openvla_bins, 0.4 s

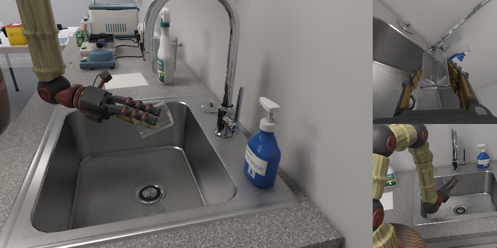R -89 -8 675, 95 31 -6, 5 -34 -94, 67. Camera 524, 2 -88 -48

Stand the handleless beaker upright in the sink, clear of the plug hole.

131 133 136 60 89 147 123
